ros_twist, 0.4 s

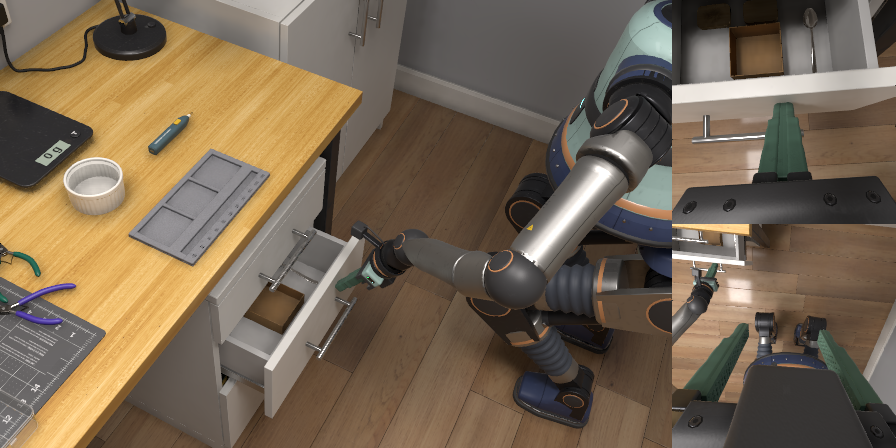R 407 59 691, 0 0 -100, 0 -100 0, 80. L 440 370 120, 55 1 -83, 1 -100 -1, 0. Camera 109 1222 1309, 26 -62 -74, -89 -45 7

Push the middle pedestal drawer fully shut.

right_twist: {linear: {x: 0.000, y: 0.000, z: 0.000}, angular: {x: 0.00, y: 0.00, z: 0.00}}
right_gripper: {position: 0.080}
left_twist: {linear: {x: 0.144, y: 0.001, z: -0.001}, angular: {x: 0.01, y: -0.37, z: -0.01}}
left_gripper: {position: 0.000}
